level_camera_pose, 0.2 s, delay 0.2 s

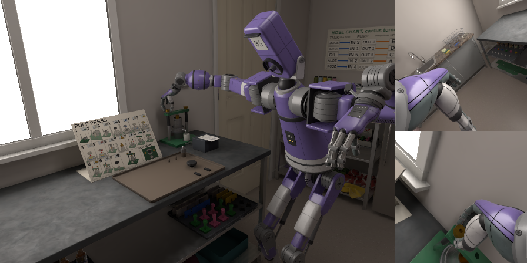R -202 384 1764, 1 100 1, -84 0 54, 31, tips 13 24 124, 24 70 125, 6 70 125, -10 40 64. L 370 289 686, 0 100 0, 84 0 55, 96, tips 15 12 123, 21 -106 124, 4 -106 125, -13 -107 122. Base. Camera 611, -1 29 96, 100 3 0
R450596691501600501416500554031t500500500i500500500m500500500r500500500 L593572422500600500584500555096t500500500i500500500m500500500r500500500 B500500500

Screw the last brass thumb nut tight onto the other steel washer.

R450596691499600500400499505024t503506499i500496500m500496500r500500502
